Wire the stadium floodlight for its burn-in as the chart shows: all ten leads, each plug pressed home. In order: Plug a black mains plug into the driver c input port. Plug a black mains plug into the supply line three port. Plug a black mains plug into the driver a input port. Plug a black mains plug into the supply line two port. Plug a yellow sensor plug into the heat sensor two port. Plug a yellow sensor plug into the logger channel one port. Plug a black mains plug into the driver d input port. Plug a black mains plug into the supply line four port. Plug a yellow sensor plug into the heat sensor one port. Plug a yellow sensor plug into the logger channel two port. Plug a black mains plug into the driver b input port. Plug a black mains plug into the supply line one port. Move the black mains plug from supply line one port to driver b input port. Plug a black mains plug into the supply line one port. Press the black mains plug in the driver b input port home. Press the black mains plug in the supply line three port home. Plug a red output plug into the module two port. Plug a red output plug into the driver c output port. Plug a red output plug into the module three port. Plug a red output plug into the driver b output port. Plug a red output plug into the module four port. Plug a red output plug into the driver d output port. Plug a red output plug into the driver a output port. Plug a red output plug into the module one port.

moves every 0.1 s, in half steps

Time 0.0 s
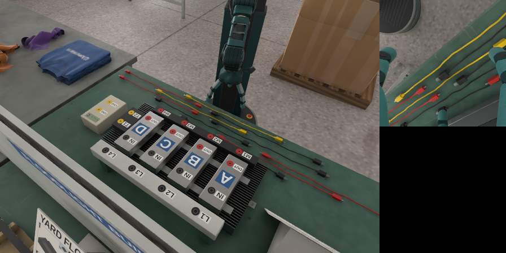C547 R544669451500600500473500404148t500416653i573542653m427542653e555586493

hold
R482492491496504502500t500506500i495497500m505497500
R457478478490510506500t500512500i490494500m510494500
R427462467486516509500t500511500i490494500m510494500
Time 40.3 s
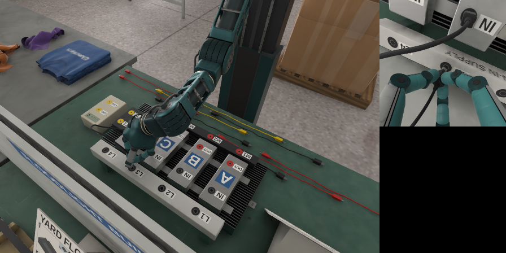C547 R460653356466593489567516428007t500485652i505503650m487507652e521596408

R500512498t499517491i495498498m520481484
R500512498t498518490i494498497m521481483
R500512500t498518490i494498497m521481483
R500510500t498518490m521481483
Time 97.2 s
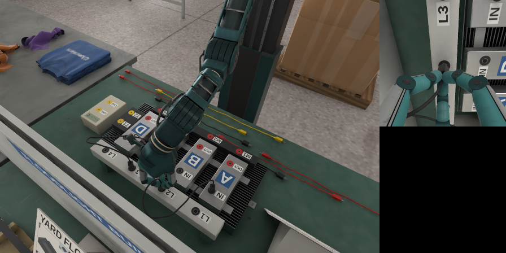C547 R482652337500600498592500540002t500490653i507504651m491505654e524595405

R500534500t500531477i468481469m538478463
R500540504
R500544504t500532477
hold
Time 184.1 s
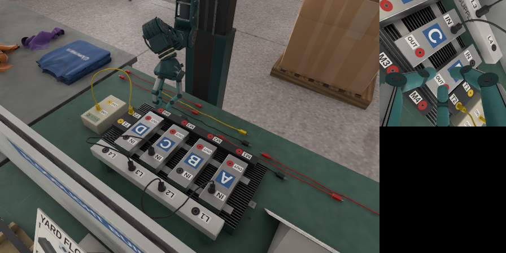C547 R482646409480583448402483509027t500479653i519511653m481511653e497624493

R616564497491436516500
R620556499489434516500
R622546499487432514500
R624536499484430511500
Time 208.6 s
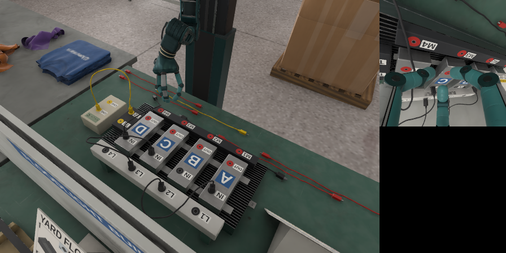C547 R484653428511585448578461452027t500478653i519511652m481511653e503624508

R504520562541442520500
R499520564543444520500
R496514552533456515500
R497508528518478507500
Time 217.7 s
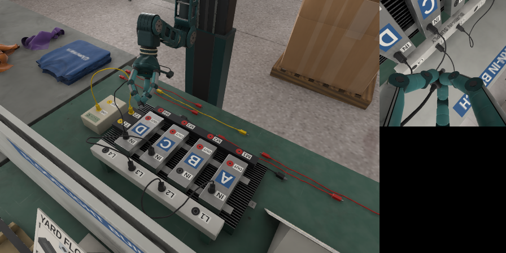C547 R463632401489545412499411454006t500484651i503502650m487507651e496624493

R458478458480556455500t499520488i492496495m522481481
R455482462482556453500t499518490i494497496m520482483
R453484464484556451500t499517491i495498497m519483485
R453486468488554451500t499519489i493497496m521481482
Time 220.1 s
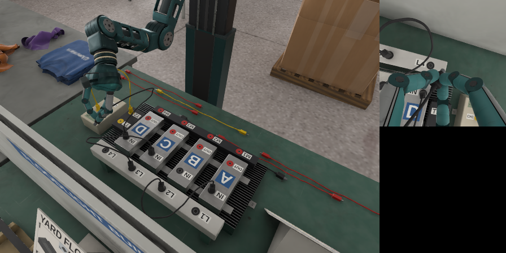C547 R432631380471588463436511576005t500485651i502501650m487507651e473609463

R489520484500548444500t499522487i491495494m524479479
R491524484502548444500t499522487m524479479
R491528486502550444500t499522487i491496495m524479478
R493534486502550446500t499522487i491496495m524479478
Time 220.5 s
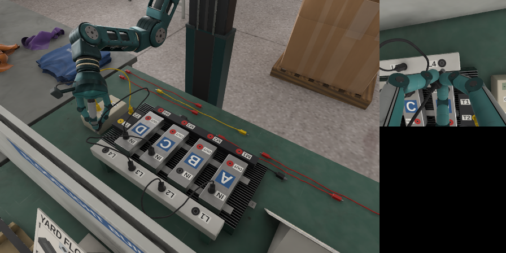C547 R431636377498596471476527593005t500484651i502501650m487507651e467603460

R494542488504550446500t498522487i491496495m524479478
R494548490506548450500t498522487i491496495m524479478
R494550494506542456500t498522487i491496495m524479478
R498552498505532466500t498522486i491496495m524479478
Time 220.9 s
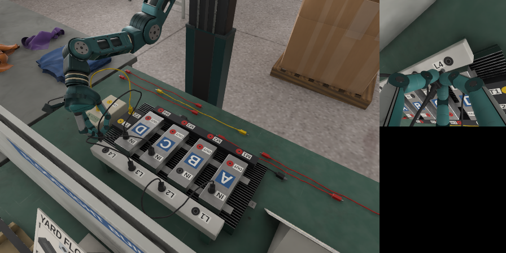C547 R430646375523593472518524595005t500484651i502501650m487507650e463600458

R498548500503522480500t498522486i491496495m524479478
R500538502502512490500t498522487i492496495m523479479
R500520502t499515492i495498497m517483486
R500506500t499515492i495498497m517483486
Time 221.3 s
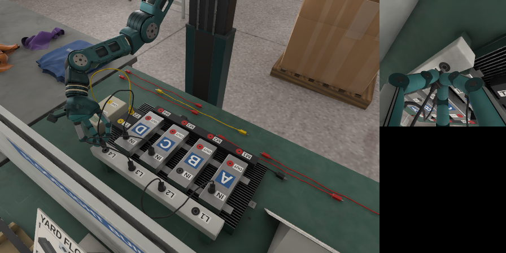C547 R430653375530591471530519593005t500484651i502501650m487507651e462598457

Rt499516491i495498497m519482485
Rt499517491m519482485
Rt499517491m519482485
R502500500500500502500t499517491m519482485
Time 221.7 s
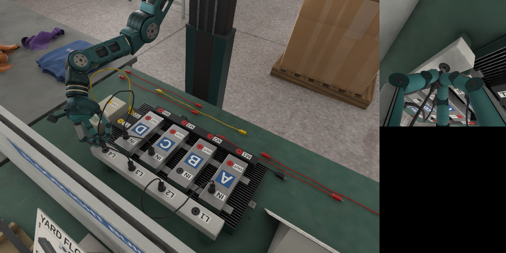C547 R430654375530591471530520593006t500484651i503502650m487507651e462598457

R504504500502500504500t499517491m519482485
R504510498502500506500t499517491m519482485
R502512498t499517491m518482485
R502512500t499517491m518482485
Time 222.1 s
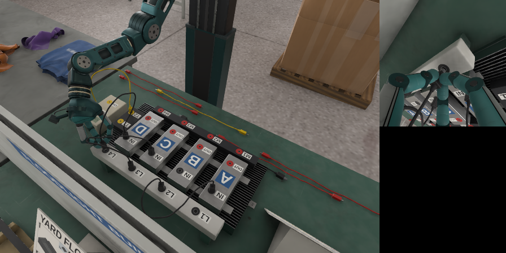C547 R431655374527592472529520594006t500484651i503502650m487507651e463599457

R500512500t499517491m518482485
R500512500t499517491m518482485
R500510500t499518490i494497497m520481483
Rt499521488i493496496m523480480
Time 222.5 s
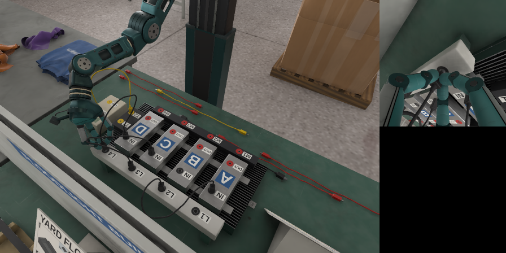C547 R431656374527592472529520593006t500484651i503501650m487507650e463599457

Rt499523486i490495494m525479477
Rt499523486i490495494m525479477
Rt499522487i490495494m524479479
R502508500502500502500t499522487i491495494m524479479
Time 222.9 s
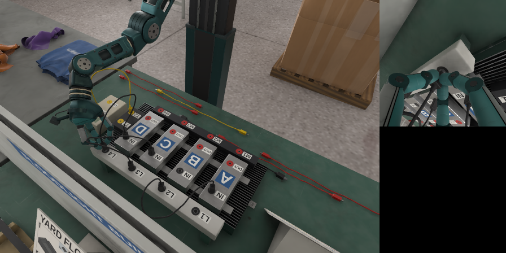C547 R431657374527592472529520593005t500485651i502501650m487507650e463599457

R502508498506500502500t499522487i491495495m524479479
R502510498506500504500t499522487i491496495m524479479
R502512498506500504500t499522487i492496495m524479479
R502514498t498522487i492496495m524479479
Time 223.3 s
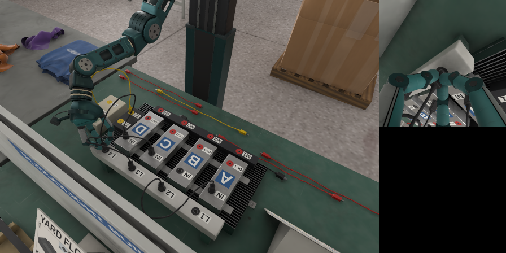C547 R431657374524593474529519594005t500484651i502501650m487507650e463599456

Rt498522487i492496495m524479479
R500510500t498522487m524479479
Rt498522487m524479479
Rt498522487m524479479
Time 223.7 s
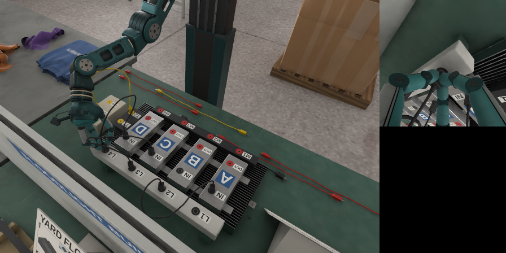C547 R431657374524594474529518594005t500485651i502501650m487507650e463598456

Rt499519489i493497496m522482482
R500506500500500496500t499508496i497499499m509491494
R500504500498500492500t500499500i501500500m500500501
R500502500t500499500m499500500
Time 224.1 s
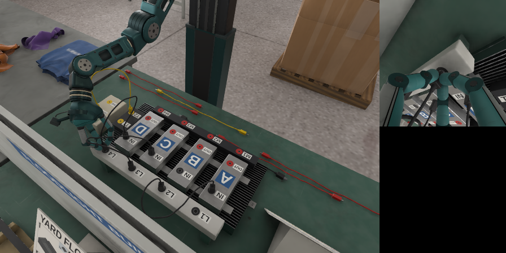C547 R431657374527593474529518594007t500483651i503501650m487508651e462598456

Rt500499500i502501500m499501500
Rt500499500i503501500m499501499
Rt500496500i505503501m497502500
R500498498t500493500i512507501m494503500
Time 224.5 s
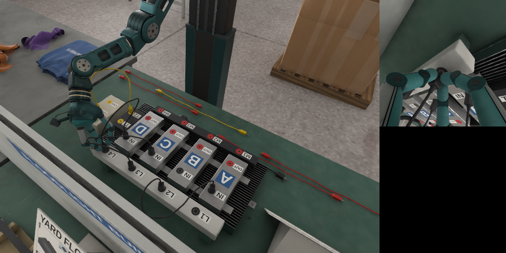C547 R431657374528593474529518594012t500481651i505503650m484509651e462598456

Rt500493501i513508502m494503501
Rt500497501i511506502m497502501
Rt500501501m500500502
Rt500503500i503502501m501499501
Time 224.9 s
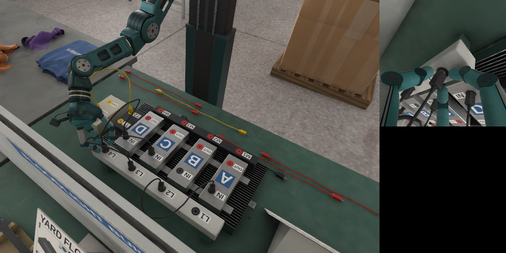C547 R431657374528593474529518594029t500475652i517510652m479512652e462598456

Rt500502500
R500498500
R502490500508498506500
R504482498515498517500
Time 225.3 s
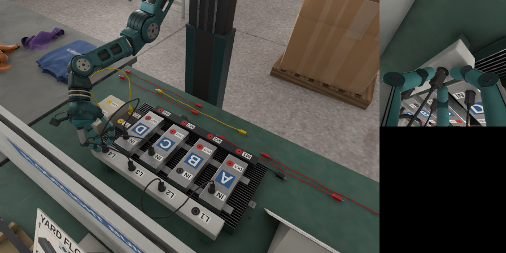C547 R431657374526593476529517594028t500477652i519511652m480511653e462597455

R508476492523496525500
R510476490527494529500
R513480484527494529500
R515490485525496527500t500501500i498499500m502499500
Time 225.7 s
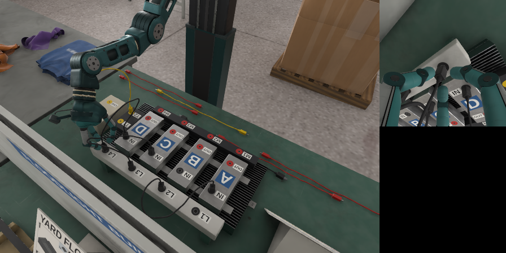C547 R432652373508599493523505597028t500477652i519511653m481511653e467595450

R510496490517498517500t500505500i496497500m505497500
hold
Rt500505500i495497500m505497500
Rt500505500i495497500m505497500
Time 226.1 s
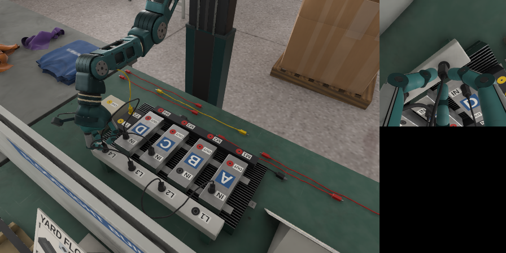C547 R433652372500600500522499597018t500482652i515509653m485509653e470593446

R500500500t500505500i495497500m505497500
Rt500505500i495497500m505497500
Rt500505500i495497500m505497500
Rt500505500i495497499m505497499
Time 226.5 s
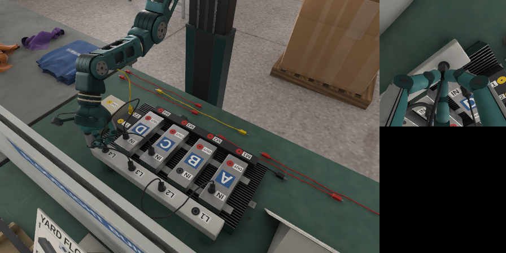C547 R433652372501600500522500597006t500488652i510506653m490506653e470593446

Rt500505500i495497499m501499499
Rt500505498i493496496m508495496
Rt500510495i487492492m515491492
Rt500511494i485491491m517490491
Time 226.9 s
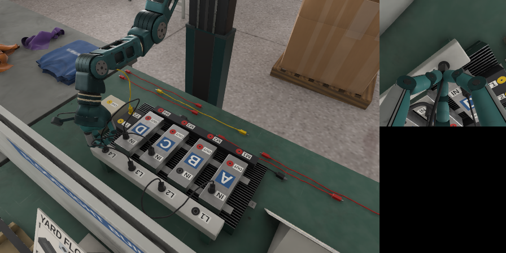C547 R433651372501600500522500597004t500490653i508505653m490506654e470593446

Rm516491491
Rt500511494i484491490m517490489
Rt500513493i482490489m519489488
Rt500514492i481489487m520488486
Rt500515492i479488486m522487485
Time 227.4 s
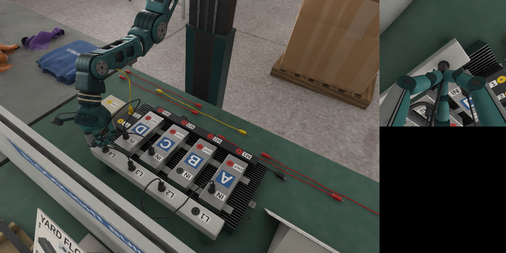C547 R433651372501600500522499597003t500491653i508505653m491505654e469593446

R498500500t500522486i471483477m530483476
R496500504t500523485i470482475m532482474
hold
hold
